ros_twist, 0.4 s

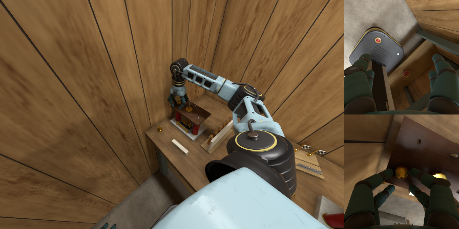R 480 -431 934, 0 0 -100, -91 -41 0, 31, tips 18 -23 131, 19 24 131, -19 22 131, -19 -22 131. L 239 171 709, 11 -37 -92, 67 -65 34, 112, tips 19 66 131, 19 -66 131, -19 -66 131, -19 66 131. Base. Head -42 45. Camera 112 -56 1374, 53 -47 -71, -67 -74 0

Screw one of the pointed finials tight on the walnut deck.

right_twist: {linear: {x: 0.000, y: -0.001, z: 0.000}, angular: {x: 0.00, y: 0.00, z: 0.07}}
right_gripper: {position: 0.031}
right_thumb: {thumb_x: 0.000, thumb_y: 0.000, thumb_z: 0.000}
right_index: {index_x: 0.000, index_y: 0.000, index_z: 0.000}
right_middle: {middle_x: 0.000, middle_y: 0.000, middle_z: 0.000}
right_ring: {ring_x: 0.000, ring_y: -0.003, ring_z: -0.001}
left_twist: {linear: {x: 0.000, y: 0.000, z: 0.000}, angular: {x: 0.00, y: 0.00, z: 0.00}}
left_gripper: {position: 0.112}
left_thumb: {thumb_x: 0.000, thumb_y: 0.000, thumb_z: 0.000}
left_index: {index_x: 0.000, index_y: 0.000, index_z: 0.000}
left_middle: {middle_x: 0.000, middle_y: 0.000, middle_z: 0.000}
left_ring: {ring_x: 0.000, ring_y: 0.000, ring_z: 0.000}
cmd_vel: {linear: {x: 0.000, y: 0.000}, angular: {z: 0.000}}
head: {pan: 0.00, tilt: 0.00}
